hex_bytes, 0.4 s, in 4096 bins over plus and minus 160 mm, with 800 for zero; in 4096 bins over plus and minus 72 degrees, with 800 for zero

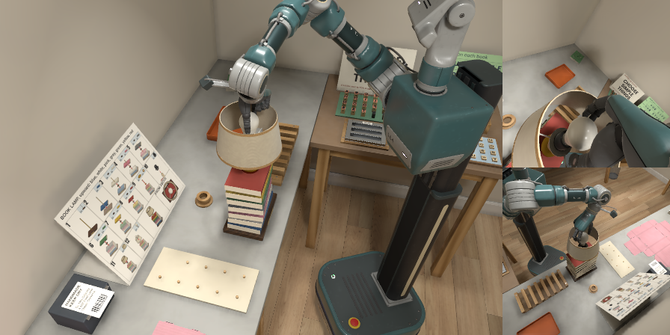R -14 652 867, 1 100 0, 10 0 99, 62, tips 16 9 125, 24 86 126, 7 85 125, -10 42 57, -21 40 53. Base. Camera 1054, -1 69 72, 100 1 0

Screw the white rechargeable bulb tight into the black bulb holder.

81481A8027FF7FE72D5B28008008007FD7EF8008007F08008027DD82D7FA7FE820800800800
